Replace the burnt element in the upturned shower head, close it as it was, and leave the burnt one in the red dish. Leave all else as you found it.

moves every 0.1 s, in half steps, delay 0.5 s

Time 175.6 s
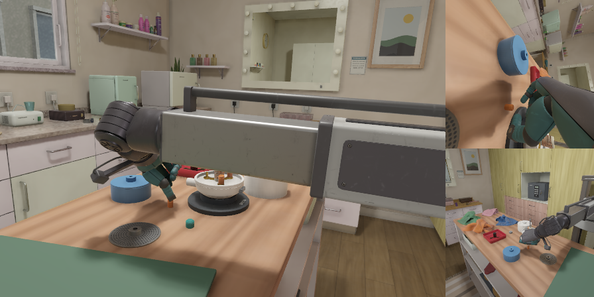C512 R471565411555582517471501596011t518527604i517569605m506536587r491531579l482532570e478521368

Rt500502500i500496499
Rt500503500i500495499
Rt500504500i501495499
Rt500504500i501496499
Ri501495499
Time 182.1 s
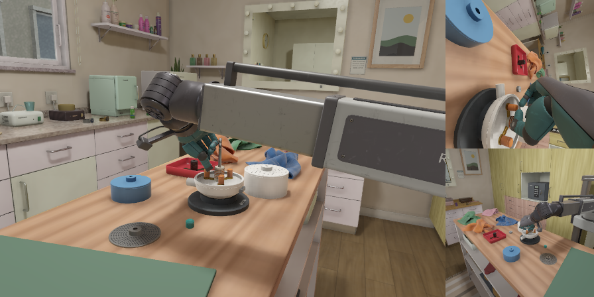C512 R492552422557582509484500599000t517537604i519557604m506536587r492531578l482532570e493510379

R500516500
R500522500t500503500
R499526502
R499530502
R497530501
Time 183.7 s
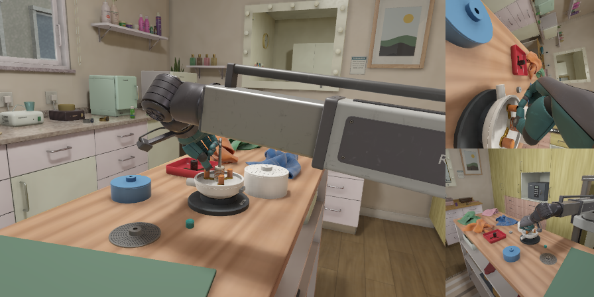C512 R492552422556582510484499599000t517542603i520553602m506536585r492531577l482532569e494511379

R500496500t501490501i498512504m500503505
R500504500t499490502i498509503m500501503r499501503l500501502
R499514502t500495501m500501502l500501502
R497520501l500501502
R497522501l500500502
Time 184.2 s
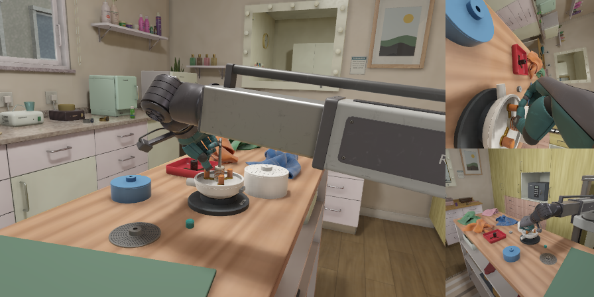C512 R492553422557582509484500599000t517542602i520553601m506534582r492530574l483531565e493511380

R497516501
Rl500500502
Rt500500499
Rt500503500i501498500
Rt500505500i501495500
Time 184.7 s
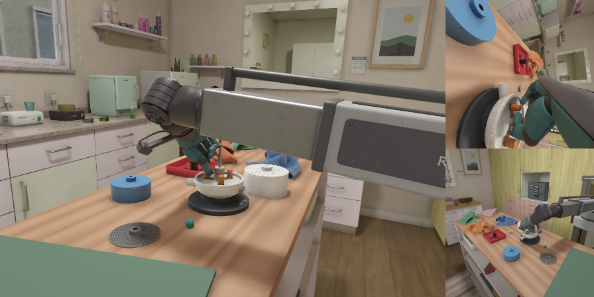C512 R492554422557581509484501599005t518530604i518565605m506536587r491531578l483532568e493512379

Ri501495499
Ri500495499
Rt500502500i501495499
Rt500497499i500499499
Rt500500498i500498498m500500498r500499497l500500499
Rm500498496r501499496l501499497
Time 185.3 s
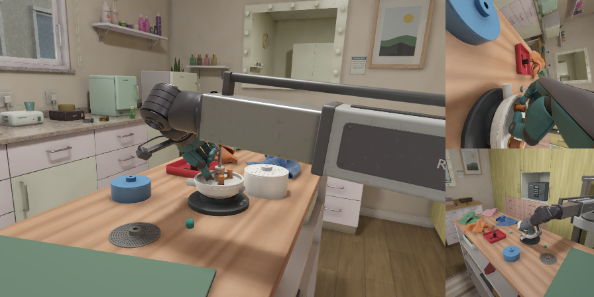C512 R492556422557581509484501599002t518532604i519563605m506536587r491531579l482532570e493514379

Rt500503499i501496498m500498496l501499496
Rm500498496r501499496l501499496
R500498500m500498496r500499496l501500497
Rt500502499m500499496r500499496l501500497
Rm500499496r500499496
Ri500496498r500499496l500500498
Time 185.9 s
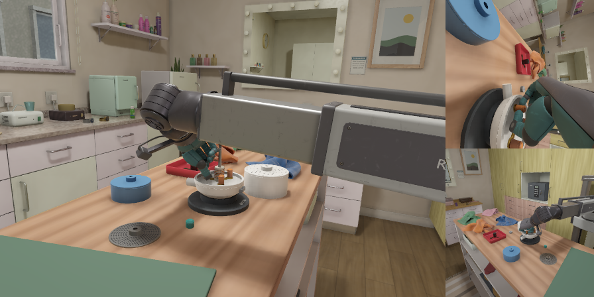C512 R492556422557581509484501599000t518534603i519559603m506535584r491531577l483532568e493514379

Rm500500497
hold
Rr500500497
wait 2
Ri501498499r500500499
R499502502t500501500i500499500r500500501
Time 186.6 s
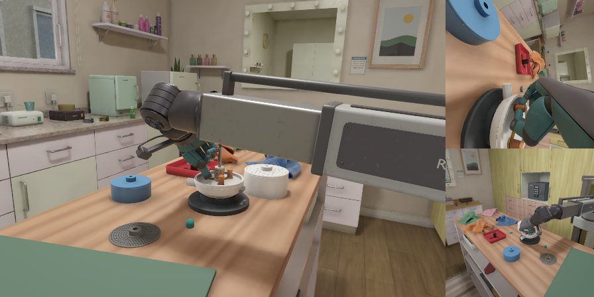C512 R492556422557581509484501599000t518536603i519559604m507533576r492529570l483531562e493514379

Rt500499500i500501500
hold
Rt500498500i500501500
Rt500498500i500501500r500500499
Rt500495500i499504501
Rt500492501i499508501m500501503r500501503l500500502
Ri499508501m500502505l500500505
Rt499496500m500503505
R500496500t499499500m500502504r499501503l500500505
R500480500m500501503r499501503
R497460501499498502500m500501503r499501503
R485444503496494507500r500501502l500501502
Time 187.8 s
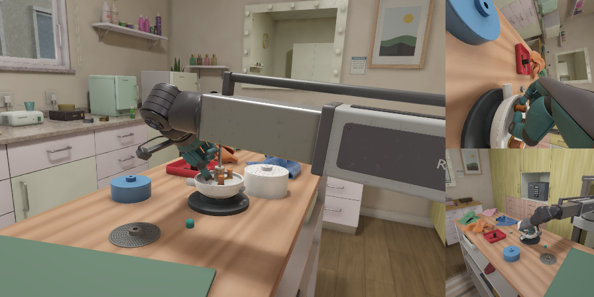C512 R492556422557581509484501599003t518530604i518564605m507533576r492529570l483531562e493514379

R470440504492488514500t500498500i499501500m500501502l500501502
R456452506489482521500t500495501i499505500r500500501
R447472506486480526500m500500502l500501502
R443488508485478528500
R443494508484478530500
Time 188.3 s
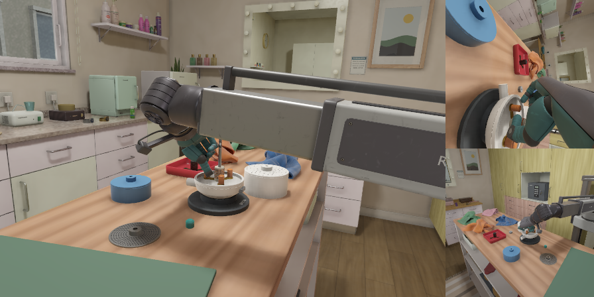C512 R491552422557582509484501599011t517526604i518569605m507536583r491531576l482531568e493511379

R443498508484478530500m500500501
R442500507484478530500
R441504509486476531500
R442508510486476531500
R443512508484478530500
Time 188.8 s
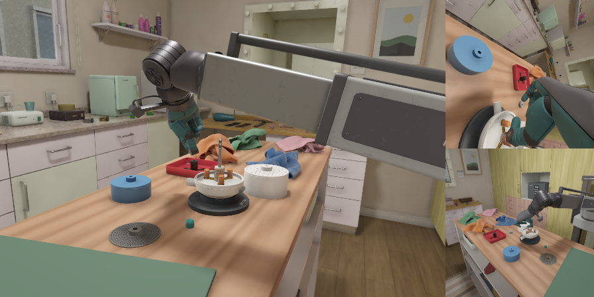C512 R480543423540591507469506595019t517521605i517574605m507537586r491531578l482532570e494497383

R443514508484478530500
R443518508484478530500
R443524508484478530500
R445532509485478528500
R451540507488480527500
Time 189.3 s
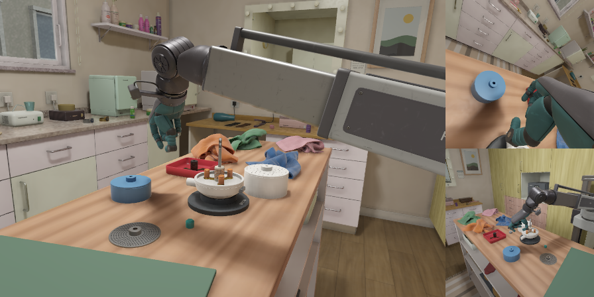C512 R464543424514599499448508585019t517521605i517574605m507537586r491531579l482532570e495495390

R467542507492488519500
R484540505494494511500
R495530502
R500518500
hold
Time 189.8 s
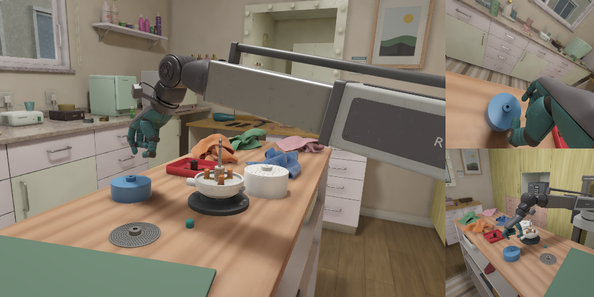C512 R448548425491599485431504572019t517521605i517574605m507537587r491531579l482532570e495501401

hold
hold
hold
hold
R497516501
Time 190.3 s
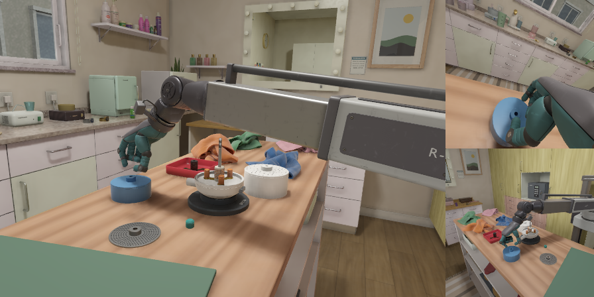C512 R443556426483597480426501567019t517521605i517574605m507537587r491531579l482532570e495510405

R497530501t500502499i500498500
R497532501t500505499i501495500
R500526500t500508499i501491500
R500518500t500510499i501490499
R500512500t500501499i500499499r500500499
Rt500502499i500497498m500499498r500499497l501500499
Rt501505498i501494497m500498496r500499496l501499496
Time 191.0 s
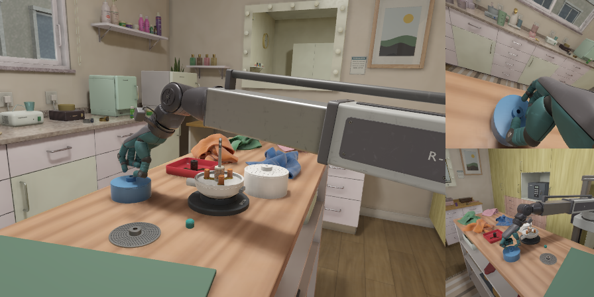C512 R443560426483597480426501568018t517522605i517573605m507537587r491531579l482532570e495512405

Ri501493497r500499496l502499496
Rm500498496r500499496l502499496
Rt500508497i501492497m500498496r500499496l502500496
Rm500498496r500499496l501499496
R499498502t501509497i502491497m500499496r500499496l501499496
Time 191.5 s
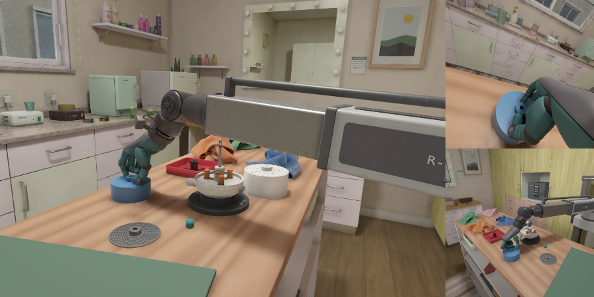C512 R443563425483597480426501568007t517529603i518566604m507536586r491531578l482532569e495516405

R502484501i502491496m500499496r500499496l500499496
R506464501t501509496i502490496m500499496r500499496
R520440497m500499496r500499496
R536422497t500510495m500499496r500499496l500501499
R554416493
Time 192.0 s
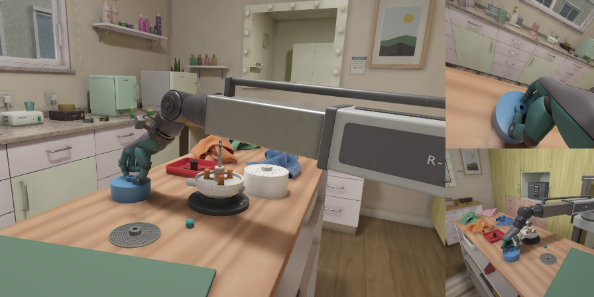C512 R443563425483597480426501568003t518530604i518565604m507533579r492530572l484530562e495516405

R566418492500498500500m500500497r500500496l500501499
R573424491
R577428492499498497500
R581432489t501510495m500501498r500501498
R585436489498498499500
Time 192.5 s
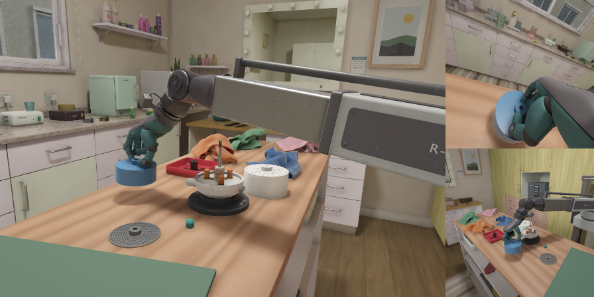C512 R448550425483597480426501568002t518530605i519564605m507532573r492528567l483530558e499506404

R588442488
R592448490498498499500
R594458489
R593474488499498497500
R574512490
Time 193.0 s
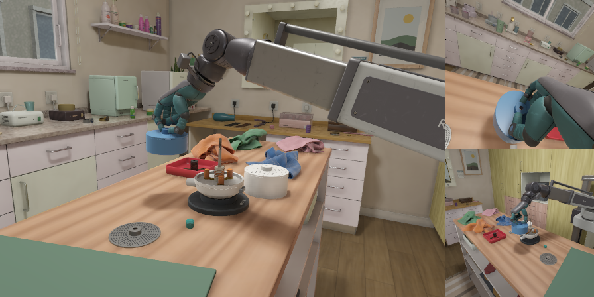C512 R468531422484597480426501567003t517530605i519564605m507532570r492528565l483531557e516490401

R548546494
R521554500
R506540501
R499524502
R499512502
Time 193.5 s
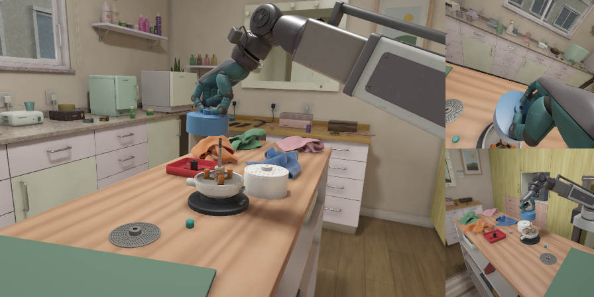C512 R492520419484597480425501566003t517530605i519564605m507533570r492529565l483531557e537480397

hold
hold
hold
hold
hold
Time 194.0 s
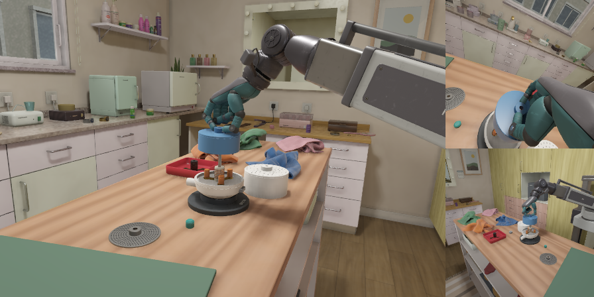C512 R496530419485597479425502566003t517530605i519564605m507533570r492529565l483531557e544489396

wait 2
R498502499498500499500
R500504500496500498500
R500506500496500498500
R499506502497500496500t502510495i501491496r500500498
R500508500496498495500
R500510500
R500512500498500499500
R499514502
R499512502
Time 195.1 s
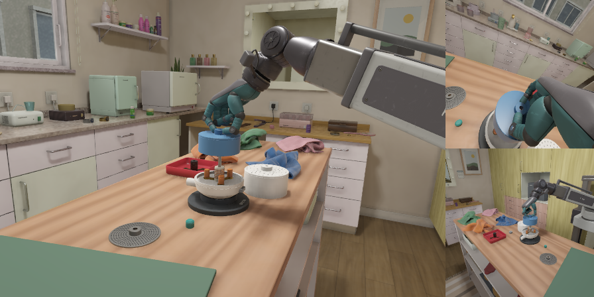C512 R497531418486596478425504566003t517530605i519564605m507533570r492529565l483531557e543489396

R499508502
R497504501
hold
hold
R500520500
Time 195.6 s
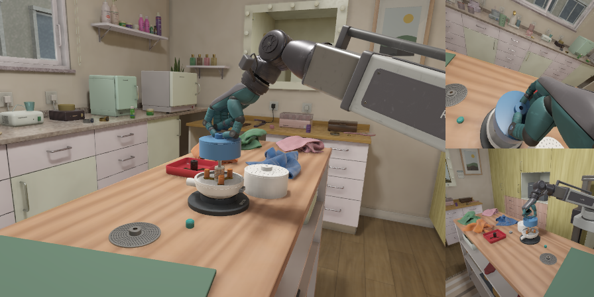C512 R497534418488596476424507565003t518530605i518564605m507533570r492529564l483531557e543491397

R500540500
R497556501
R497556501
R499546502
R499532502
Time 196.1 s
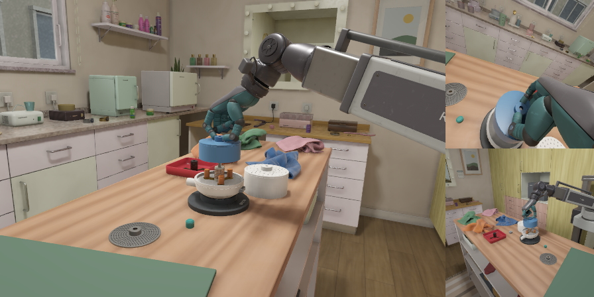C512 R497535418488596476424507565003t518530605i518564605m507533570r492529564l483531557e543492397

R499520502
R498512499
hold
hold
R498504499t500508496i501494498
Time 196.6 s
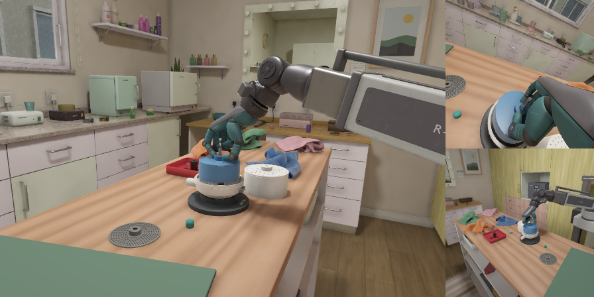C512 R497547418488596476424507565003t518530605i518564605m507533570r492529564l483531557e543502397

R498502499t500503499i500498500r500500499
R497500501t500499500i500501500r500500501
R497498501r499500500
Rt500499500i500501500r500500499
Rt500499500i500501500r500500499
Rt500496500i500503500
Rt499493500i499506500m500500505r500500503l500500503
Rm500501510r499501506l500500505
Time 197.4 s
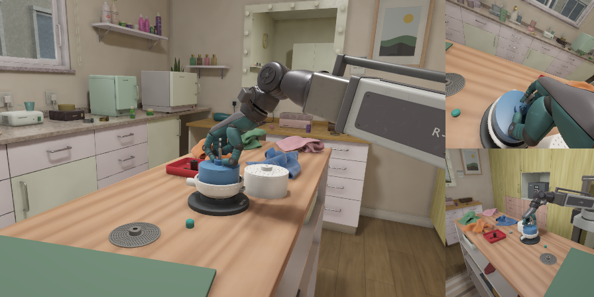C512 R497549418487596476424506565004t518530605i518564604m507533570r492529565l483531557e543504397

Rt499498499m500501511l499501510
Ri500502501m499502510l499501506
Rm499503508r500501503l500500503
R500500500m499503505r500501503l500501502
Rm500501503r500501503l500501502
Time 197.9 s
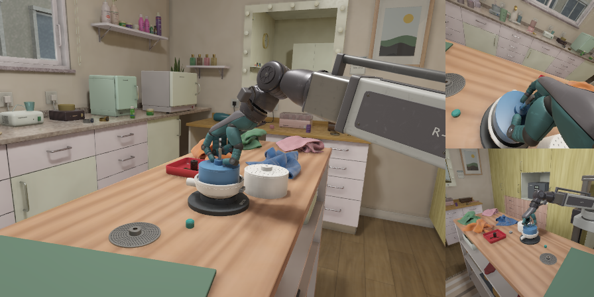C512 R497548418488596476424507565010t518525605i518568604m507533571r492529565l483531557e543503397

Ri499500501m500501502r500501503l500501502
Rr500501503l500501502
Rr500501503l501500504
R499498502
R499484502
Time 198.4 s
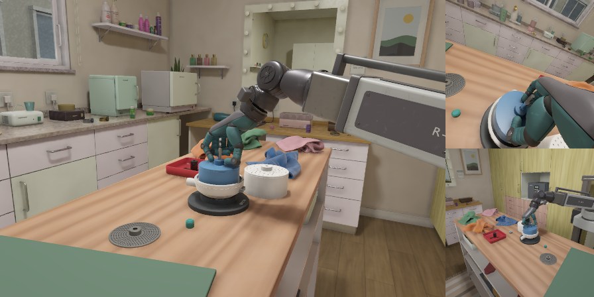C512 R497548418488596476425507565015t517523604i517572605m506535585r492530573l482531565e543503397

R499464502
R497436501i500500499
R491424495t500499500i500501499
R469446470
R444480443502500501500t500499501
R430512428
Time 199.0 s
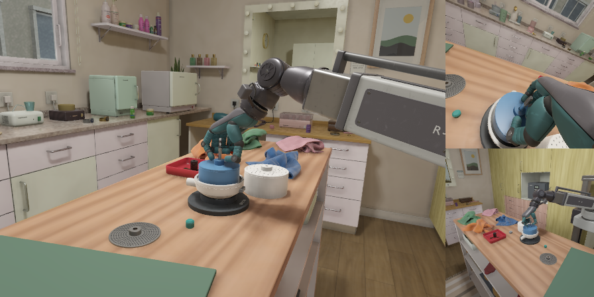C512 R497546418488596476425507565016t517523604i517572606m506536587r492532578l482532570e543502397

R429530425501500503500
R431540429501500503500
R435544431503502504500
R434548433
R436554434501500503500
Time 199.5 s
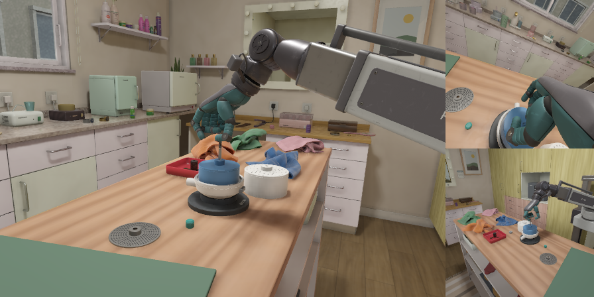C512 R489534410487597477425506565017t517523604i517573605m506536587r492532578l482532570e538491392

R439558436501500503500
R442560439503500504500
R451562448
R461562459
R478552477
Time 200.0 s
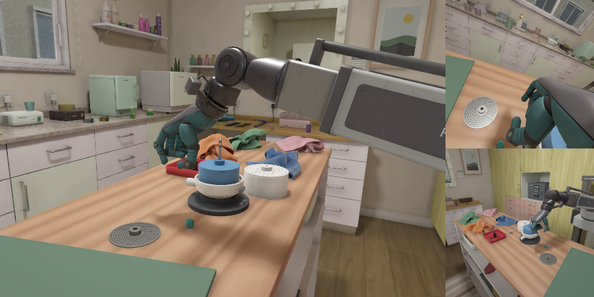C512 R472545392486597479425503566017t517522605i517573605m506536587r492532578l482532570e525500375

R490536493
R497522501
R499512502
hold
hold
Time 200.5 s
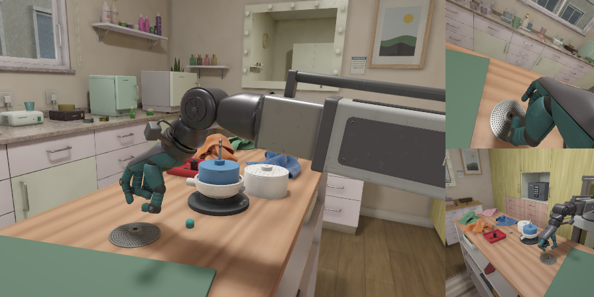C512 R460561378484597480425501566017t517522605i517573605m506536587r492532578l482532570e514513363

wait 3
R501514503501502503500
R501528503t500502499i500498500
R501532503t501506499i501495500
R498526504t501509500i501492500
R499518502t500511500i501490499
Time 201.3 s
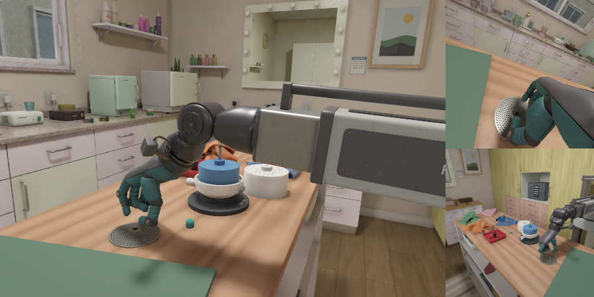C512 R459565377484597480425501566017t517522605i517573605m506536587r492532578l482532570e513518362

R499510502t499500500i500499500m500500499
R499504502t500500498i500498498m500499497r500499497l500500499
Rt501503497i501495497m500498496r500499496l501499496
R499502502t501507497i501492496m500498496
Ri501492497m500498496r500499496l502499496
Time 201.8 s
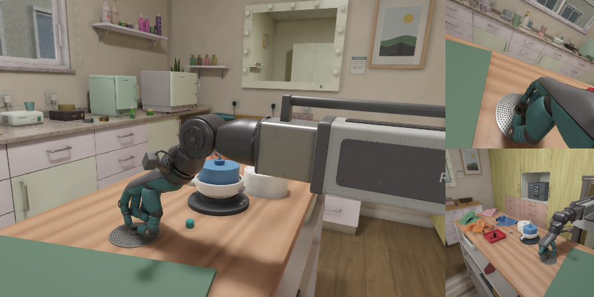C512 R459571378483597480426500567011t518527604i518569605m506536587r492532578l482532570e514523362

Rt500507498m500498496r500499496l502500496
Rm500499496r500499496l501500496
R499498502t500508497m501499496r500499496l501499496
R503480504i501492497m501499496r500499496l500499496
R509460509m500499496r500499496
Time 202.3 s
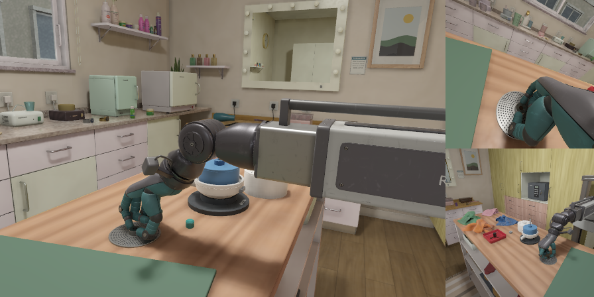C512 R459572378483597481426500567004t518531603i518564604m506535583r492531575l483531567e514524362

R523436524m500499496r500499496l500500498
R537422540m500499496r500499496l500501498
R549416553
R555418559t501507496m500500497r500500496
R557422563
